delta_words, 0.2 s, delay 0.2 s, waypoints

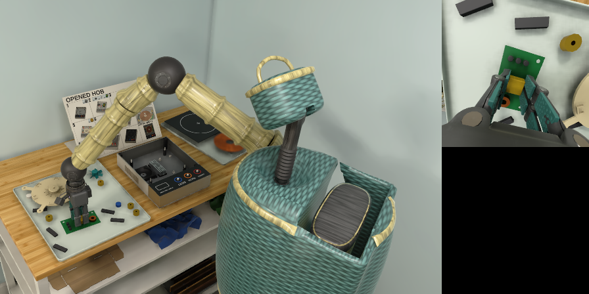R -411 1203 1203, 1 100 0, -56 0 83, 29. Base. Camera 1233, 6 57 82, 100 -10 0

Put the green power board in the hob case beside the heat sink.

R right 6 up 41 away 7 tipaway 0 close 6 B500500500
